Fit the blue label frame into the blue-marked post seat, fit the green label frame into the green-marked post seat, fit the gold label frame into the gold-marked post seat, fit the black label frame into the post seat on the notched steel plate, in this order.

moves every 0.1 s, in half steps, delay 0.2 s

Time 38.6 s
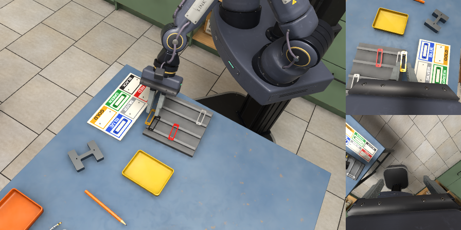C555 R498633476500600500467500595110e556561528 L502691383482587454407500537016e556584441

L404500503500508500500
L419506503500510503500
L442518503500510503500
L462528502500508500500
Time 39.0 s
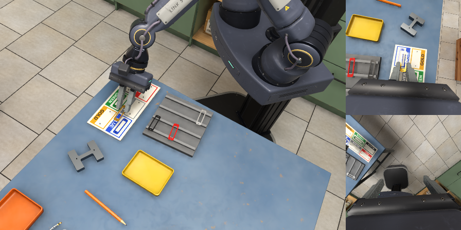C555 R498633476500600500467500595110e556561528 L481690384480587455409501542016e548591436

L480530500500506500500
L494522501
L502512501
L503504500
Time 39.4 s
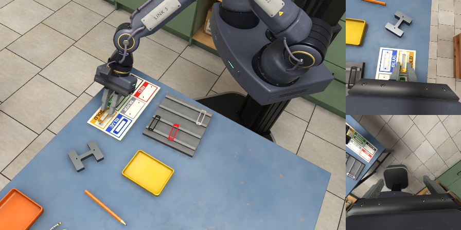C555 R498633476500600500467500595110e556561528 L473696384477587456412501547016e544597435

hold
hold
hold
hold
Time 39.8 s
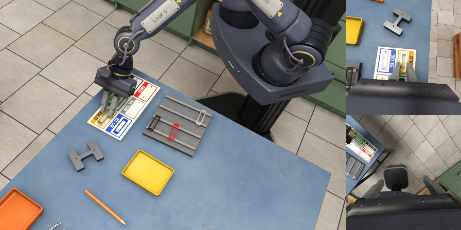C555 R498633476500600500467500595110e556561528 L473697384477587456412500547016e543597435

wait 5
L501500498
L501504498
L501506498
L500504500
L501504498
L501506498
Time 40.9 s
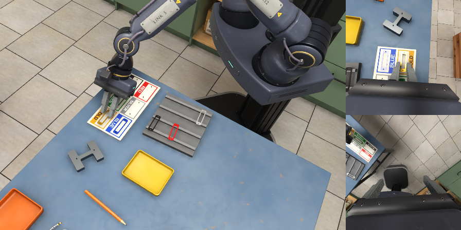C555 R498633476500600500467500595110e556561528 L473698384477587456412500547016e543598435

hold
hold
L501498498499502502500
hold
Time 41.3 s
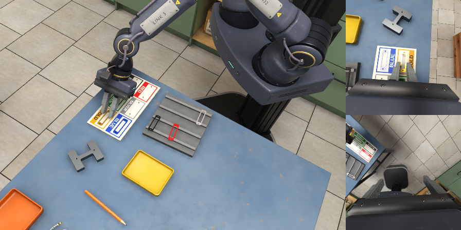C555 R498633476500600500467500595110e556561528 L473699384477587456412500547016e543599435

hold
L501498498500500500510
L501498498500500500507
hold
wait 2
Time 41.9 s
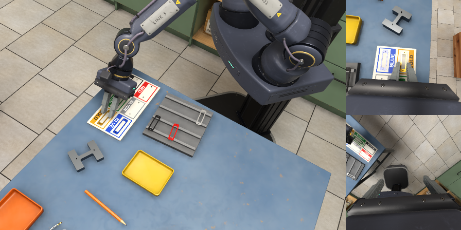C555 R498633476500600500467500595110e556561528 L473699384477587456412500548018e543598435

hold
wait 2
L503484500
L507468497
L527450493500498500500
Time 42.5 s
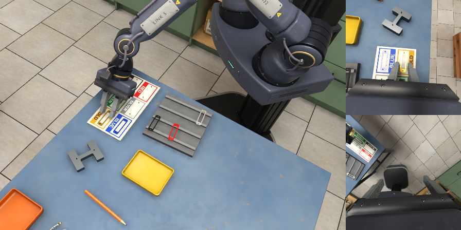C555 R498633476500600500467500595110e556561528 L473698384477587456412500548023e543598435

L553446484
L576460476500498500500
L590482471500496500500
L598496469500494500500
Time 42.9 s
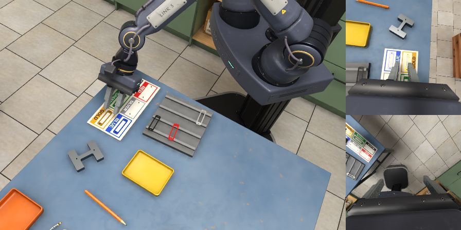C555 R498633476500600500467500595110e556561528 L480689382477587456412500547023e550587434

L594500471
L586504473500496500500
L566508480500496500500
L542512486500496500500
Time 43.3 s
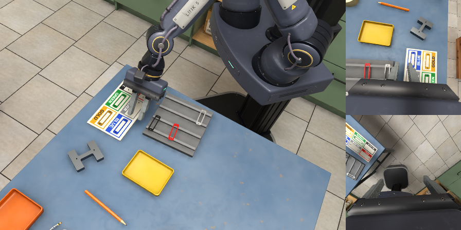C555 R498633476500600500467500595110e556561528 L499688375478587455410500544023e557580433

L523514492
L510510497500498500500
hold
hold
